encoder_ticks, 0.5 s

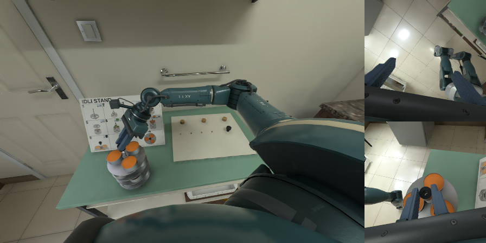R joints 78 41 -84 102 -73 52 -38, 456 -19 239, 0 71 -71, 100 0 0, 23. L joints 22 135 0 107 138 -100 12, 277 401 502, 0 0 -100, 0 -100 0, 110. Torso joints 419. Base. Head -34 41. Camera 99 -47 595, 62 -42 -66, -56 -83 0
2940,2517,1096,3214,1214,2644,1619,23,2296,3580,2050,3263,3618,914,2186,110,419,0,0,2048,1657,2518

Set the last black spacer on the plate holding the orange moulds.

2931,2513,1093,3211,1208,2636,1616,0,2296,3580,2050,3263,3618,914,2186,110,419,0,0,2048,1658,2518
